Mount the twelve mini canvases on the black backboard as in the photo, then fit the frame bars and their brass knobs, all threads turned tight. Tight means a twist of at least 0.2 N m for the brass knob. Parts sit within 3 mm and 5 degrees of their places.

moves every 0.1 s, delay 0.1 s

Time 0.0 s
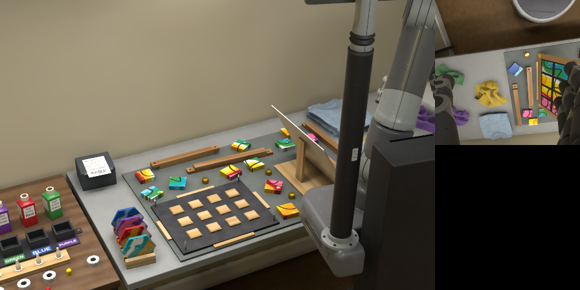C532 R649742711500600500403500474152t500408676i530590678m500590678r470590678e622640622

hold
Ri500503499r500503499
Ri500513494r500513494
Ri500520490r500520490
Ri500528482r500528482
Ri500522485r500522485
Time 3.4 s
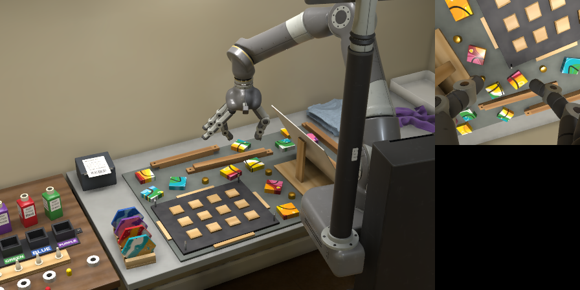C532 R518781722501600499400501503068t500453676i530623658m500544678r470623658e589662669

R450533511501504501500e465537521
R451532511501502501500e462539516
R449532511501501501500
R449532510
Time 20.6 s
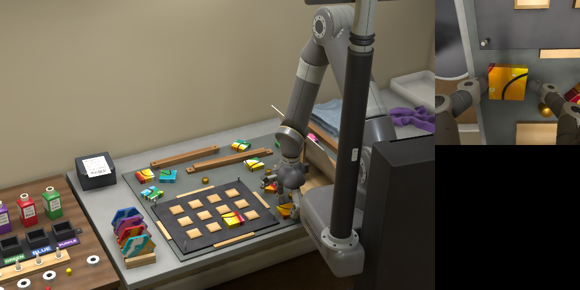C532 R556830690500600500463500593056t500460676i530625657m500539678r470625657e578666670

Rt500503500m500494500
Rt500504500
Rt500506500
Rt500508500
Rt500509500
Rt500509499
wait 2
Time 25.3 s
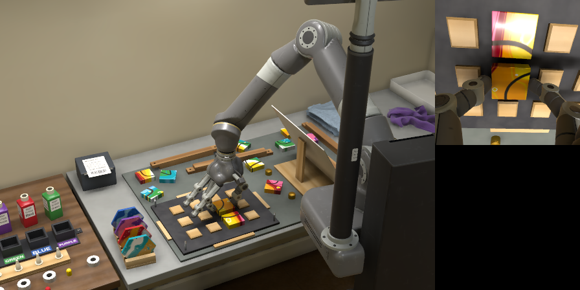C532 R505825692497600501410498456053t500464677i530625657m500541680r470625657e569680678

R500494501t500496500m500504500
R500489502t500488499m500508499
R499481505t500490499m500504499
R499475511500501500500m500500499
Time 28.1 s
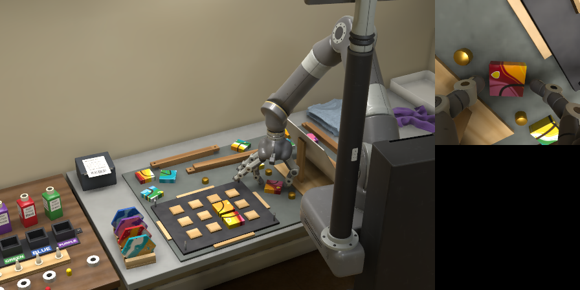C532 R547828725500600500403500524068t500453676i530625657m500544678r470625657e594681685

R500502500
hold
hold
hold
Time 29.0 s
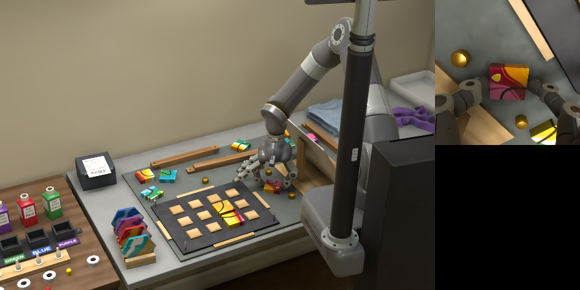C532 R547830725500600500403500524053t500462676i530625657m500538678r470625657e594682686

Rt500504499
Rt500505499m500494500
Rt500506499m500494500
Rt500507499
Rt500508498
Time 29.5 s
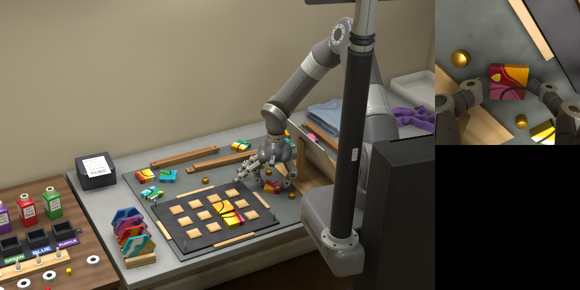C532 R547830725500600500403500524052t500462676i530625657m500538679r470625657e594682686

Rt500508498
hold
R500500500
R499493499
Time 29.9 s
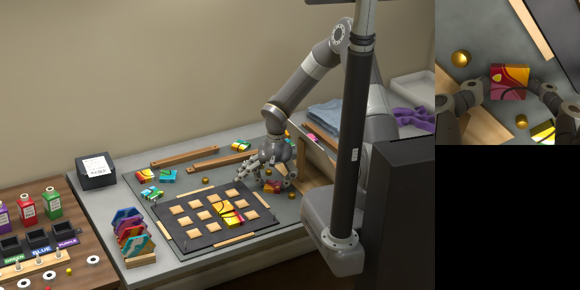C532 R547830725500600500403500524051t500464676i530625657m500539680r470625657e594682686

R496485498
R490477496500501500500
R483472494500504500500
R473471489500514499500
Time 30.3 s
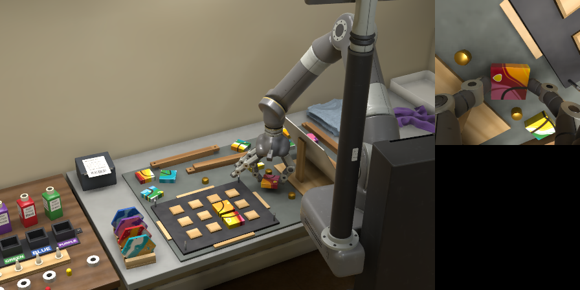C532 R544822723500600500403500526052t500464675i530625657m500539680r470625657e594678683

R466472484499525499500
R465475476499532500500
R469479469500536500500
R473489464500535500500
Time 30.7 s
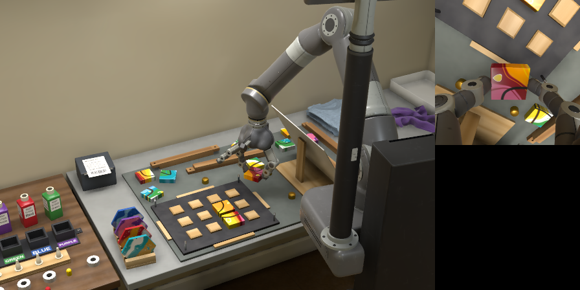C532 R530810715500600500422500562052t500465675i530625657m500539680r470625657e585670675

R475500463500532500500
R482513471500523500500
R489522481500513500500e483509501
R495522490
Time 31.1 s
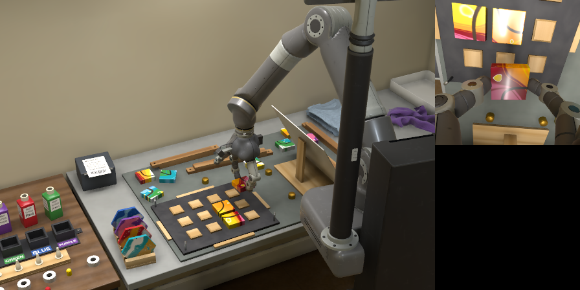C532 R520812701501600500454500589052t500465675i530625657m500539680r470625657e573665667

R498516496500501501500
R499508499
hold
R500500500
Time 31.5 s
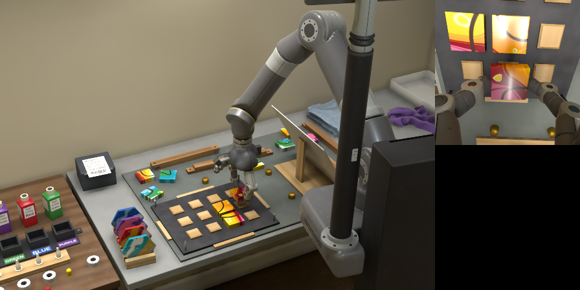C532 R519818699500600500457500590052t500465675i530625657m500539680r470625657e569669669

hold
hold
R501502500
R501506499501500501500
R501510499503500501500
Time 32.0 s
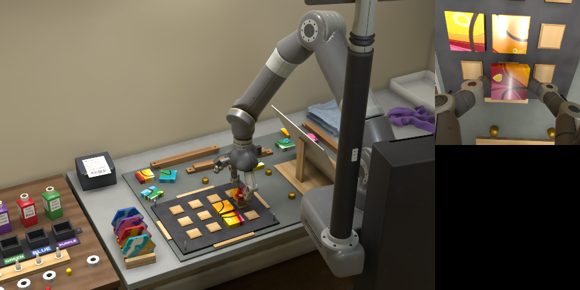C532 R519819699500600500456499590052t500465675i530625657m500539680r470625657e569669669

R501512499503500501500
R501511498502500501500
R500509499
R500506500
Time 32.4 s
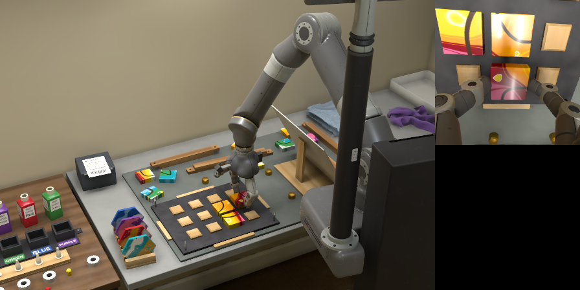C532 R519824698498600504456496590052t500465675i530625657m500539680r470625657e566671669

R500504501
hold
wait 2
Rt500499500m500496499
R500499499t500501500m500499500
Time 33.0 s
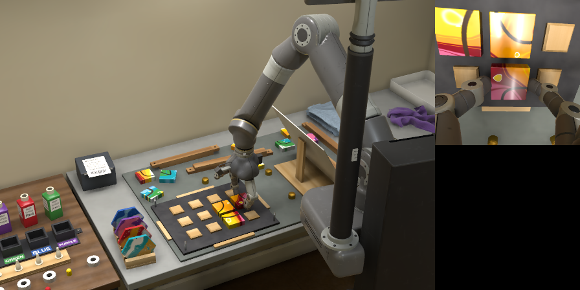C532 R519826698498600504456496590052t500465675i530625657m500539680r470625657e565672669

Rt500499500m500501500
R500498500t500498500m500503500
R501495501t500496500m500504500
R502489501t500491500m500507499
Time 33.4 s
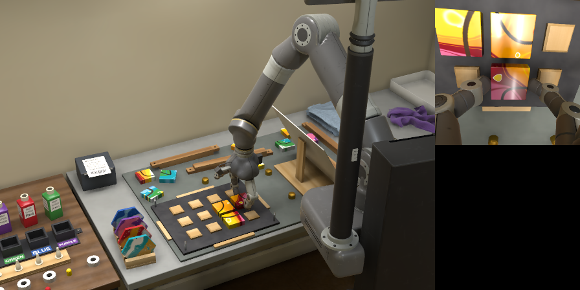C532 R519825698498600504456496590055t500463676i530625657m500541680r470625657e565672669

R505480501m500504499
R509472502m500501498
R513464504
R517458506
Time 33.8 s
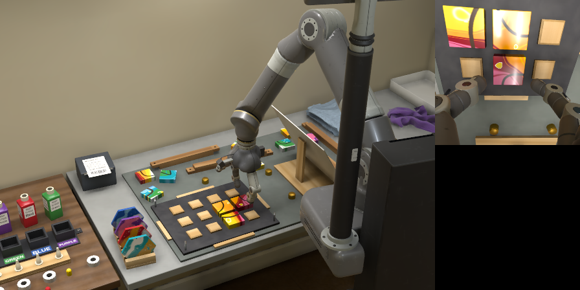C532 R521817699498600504456495590067t500456676i530625657m500546679r470625657e570666666

R522453508499502500500m500499500
R526450509499503500500
R530450510499508500500
R533452511499514499500
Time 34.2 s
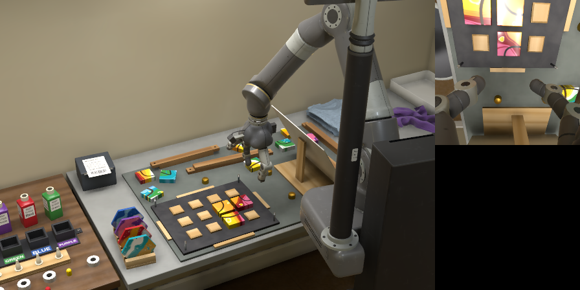C532 R531796702497600504459495591067t500454675i530625657m500544678r470625657e584654656

R535454512499520499500
R538457513499527499500
R542462515499533500500
R546467516499537500500
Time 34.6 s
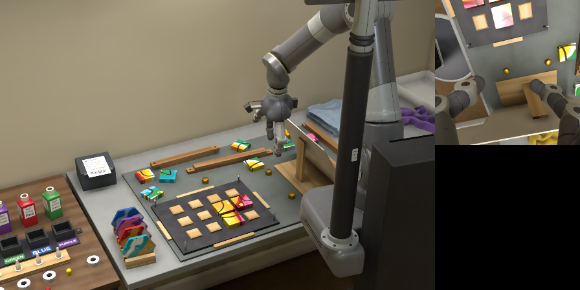C532 R544778706499600504482495598066t500454675i530625657m500544678r470625657e593644642

R550475517498538500500
R553483518498538500500
R555492518499538499500
R556501517499537499500
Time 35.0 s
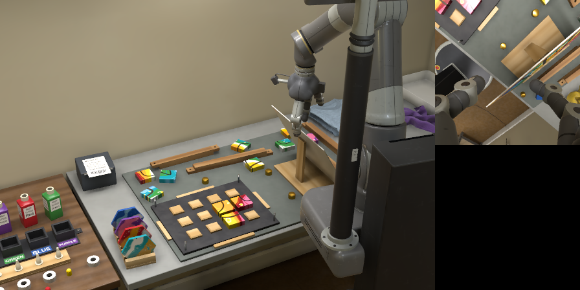C532 R569764714500600502545498589066t500454675i530625657m500544678r470625657e598641634

R554513516499537500500e512505515
R551524516500537500500
R546534515500537500500
R540540512500537500500
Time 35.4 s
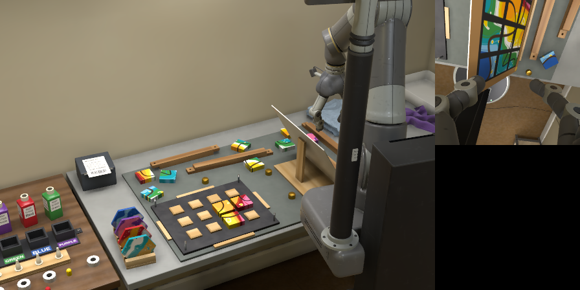C532 R593769721501600500587499550066t500454675i530625657m500544678r470625657e603643640

R536545510500537500500
R533548510501535500500
R532548511501530499500
R531547513501525499500
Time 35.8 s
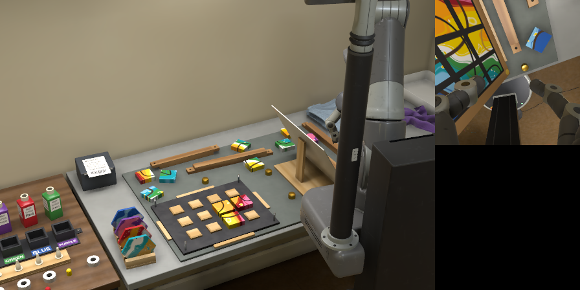C532 R608786725500600499600500501066t500454675i530625657m500544678r470625657e606651655

R531544514501518500500
R531539515501511500500e518527529
R527532514501505499500
R520526512
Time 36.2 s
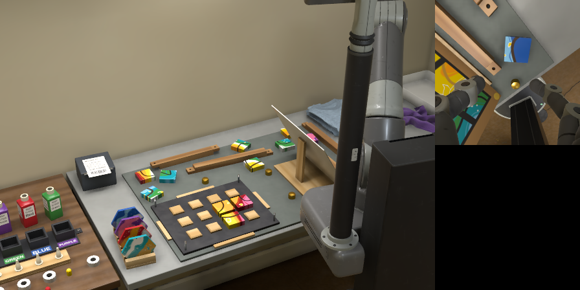C532 R624808732500600499594500465066t500454675i530625657m500544678r470625657e612663670

R512521508
R506516504501500500500
R502508502
hold
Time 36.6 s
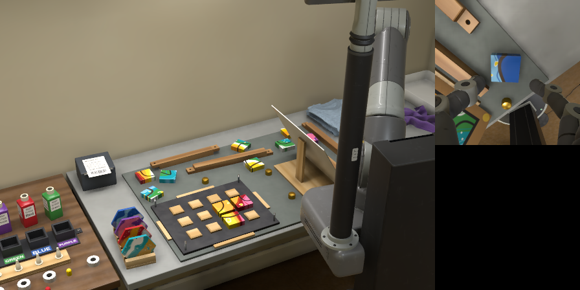C532 R631818736500600499593500464066t500454675i530625657m500544678r470625657e616671677

hold
hold
R500505500
R500510501
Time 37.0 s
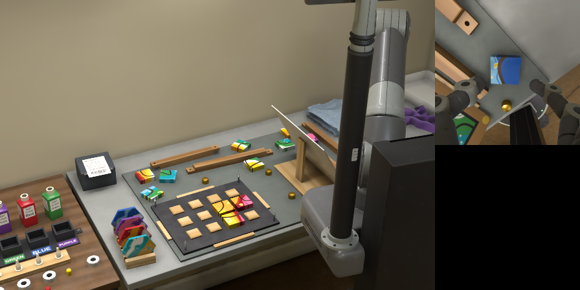C532 R631818736500600500593500464066t500454675i530625657m500544678r470625657e616671677

R499515501
R499518500
R500518500
R500515501501500500500
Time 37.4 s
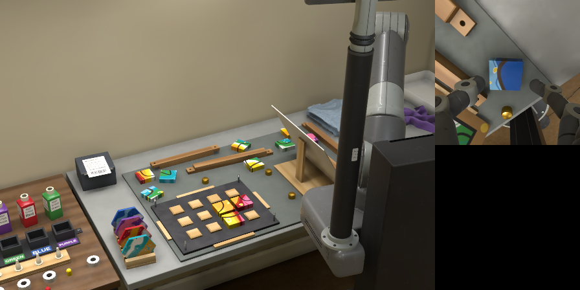C532 R631825736500600500593500464066t500454675i530625657m500544678r470625657e616675680

R500510501
R500506499
hold
hold
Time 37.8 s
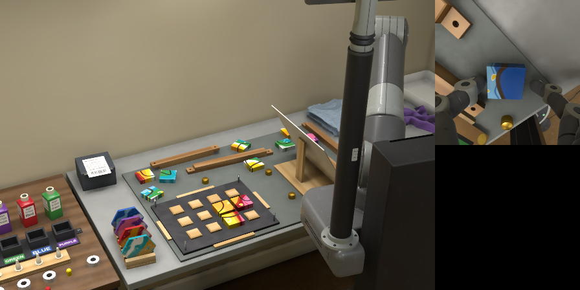C532 R631830736500600500593500464066t500454675i530625657m500544678r470625657e617679682

hold
Rt500509500m500494500
hold
Rm500494500
Rt500504500m500494500
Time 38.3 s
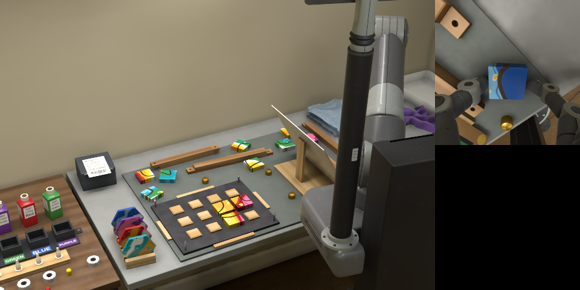C532 R631830736500600500593500464056t500460676i530625657m500539678r470625657e617679682

Rt500503500m500494500
Rt500504500
Rt500506500m500496500
Rt500507500
Rt500508500
hold
Rt500507499
hold
R500499500
R498492500
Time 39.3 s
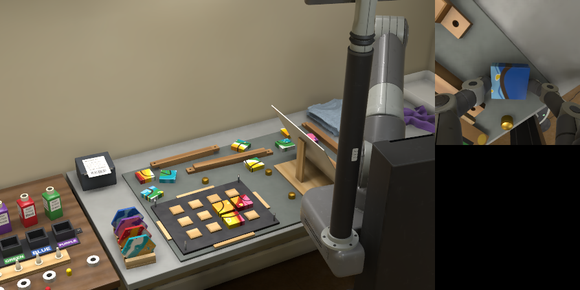C532 R631830736500600500593500464052t500465677i530625657m500540679r470625657e617679682

R496483500
R491473499
R486465497
R480457496e487472477
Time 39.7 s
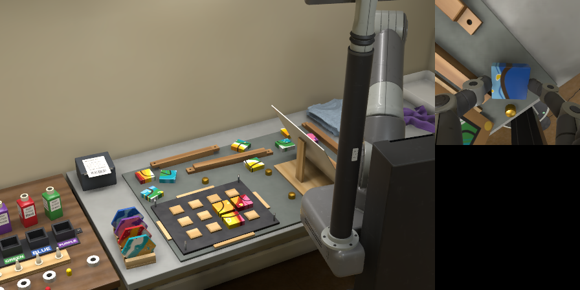C532 R629822736500600501593500464052t500465677i530625657m500540679r470625657e615673679

R474451496e485470473
R470448495e482470471
R467448494499499500500
R464449493499497500500
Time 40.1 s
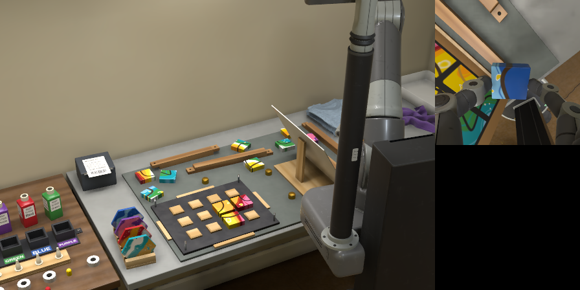C532 R616798734500600501593500464052t500465677i530625657m500540679r470625657e608660667

R461450492499494500500
R459453491499488500500
R456456489499482500500
R452461487499476500500
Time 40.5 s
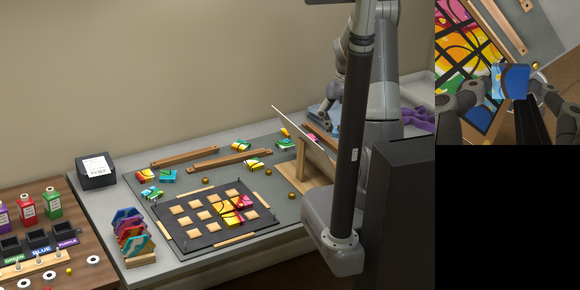C532 R598777730501600501597500477052t500465677i530625657m500540679r470625657e600649652

R448466486499470500500
R445475484499466500500
R443484482499465501500
R441495481499464501500
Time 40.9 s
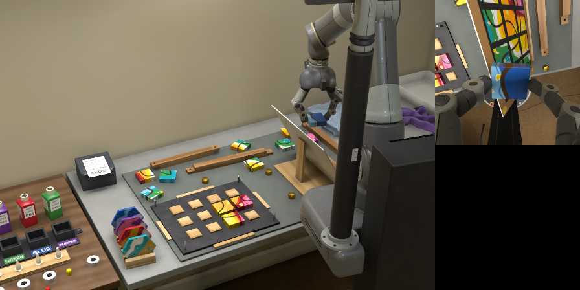C532 R578764725501600501598499517052t500465677i530625657m500540679r470625657e596644641

R441504480499464500500
R442513480500464500500
R443519481500464501500e489507514
R445524482499465501500
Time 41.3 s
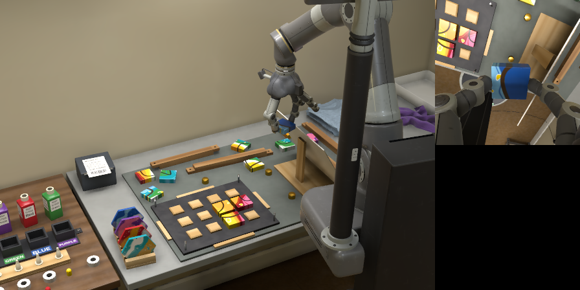C532 R548766715501600501568499573052t500465677i530625657m500540679r470625657e590644641

R447528483500465501500
R447531483500464501500
R448532483500464501500
R449533484500465501500
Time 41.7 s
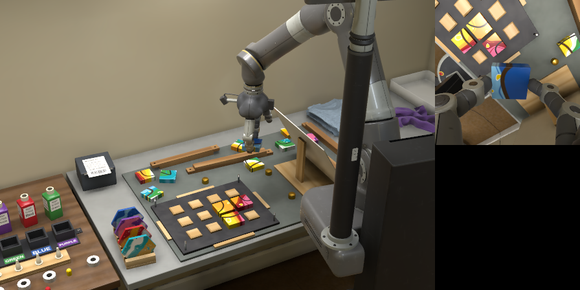C532 R524779707500600500519500598052t500465677i530625657m500540679r470625657e582650650

R450533484500467501500
R450534484500471501500
R449534485501476501500
R449533486501483501500
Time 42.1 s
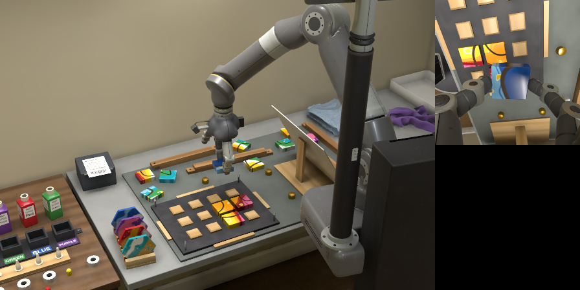C532 R501794700500600499470501595052t500465677i530625657m500540679r470625657e570661661

R449532486500489501500e464534511
R450529487500495501500e465534507
R453527488501499501500e466532502
R461523490
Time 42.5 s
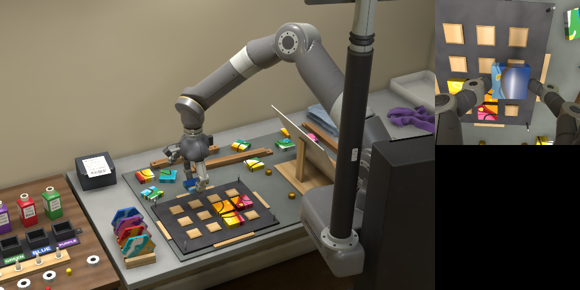C532 R478808694500600499456501590052t500465677i530625657m500540679r470625657e553676666

R470521493
R480518497
R489514499
R496507500
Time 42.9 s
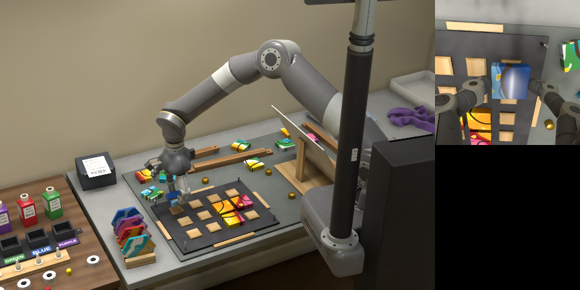C532 R466817691500600500456500590052t500465677i530625657m500540679r470625657e542688665

hold
R501500500
hold
hold
R501502501
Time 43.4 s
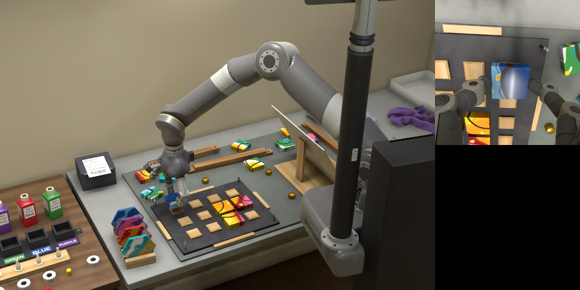C532 R466818691500600500456500590052t500465677i530625657m500540679r470625657e541689665

R501506501
R501510501501500500500
R501512500
R501511500
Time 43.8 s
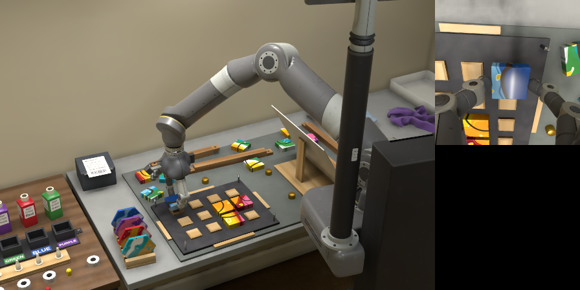C532 R466821691500600501456499590052t500465677i530625657m500540679r470625657e540691666

R501509501
R501506501
R500504500
hold
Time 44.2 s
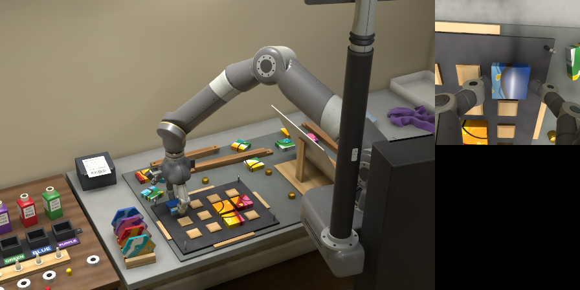C532 R466825691500600501456499590052t500465677i530625657m500540679r470625657e539693666

hold
hold
R501499500t500499500m500497500
Rt500501500m500499500
R500499500t500498500m500501500
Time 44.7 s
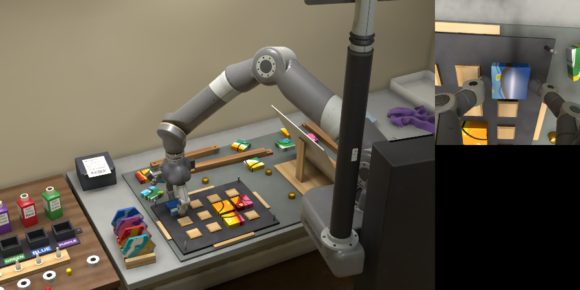C532 R466825691500600501456499590053t500465677i530625657m500541680r470625657e539693666

R500498500t500498500m500503500
R500494500t500496500m500504500
R500490500t500489499m500507499
R500482502m500504499
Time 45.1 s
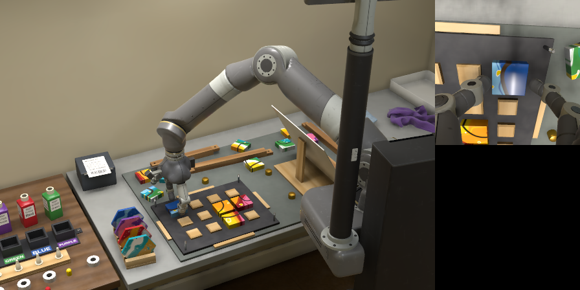C532 R466824691500600501456499590058t500462677i530625657m500544680r470625657e539692666

R499475507501498500500t500493499m500500499
R497474519501490498500
R494478532501482496500
R492487542503474495500m500498500
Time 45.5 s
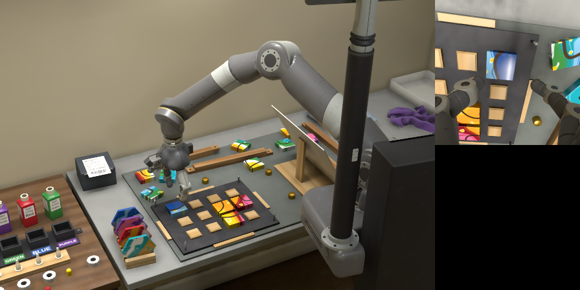C532 R466814695500600502450498587069t500454676i530625657m500546679r470625657e541689665

R491494546505467495500
R491498546505463495500
R491501546506463496500
R492503546507466497500
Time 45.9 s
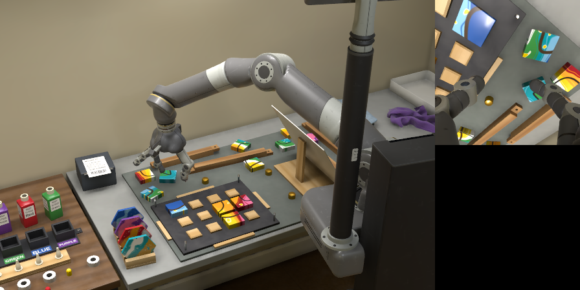C532 R462811718505599510412500548067t500454676i530625657m500544679r470625657e538699669

R493505543507470498500
R494509536505478499500
R495514527503487500500
R497516516502494500500
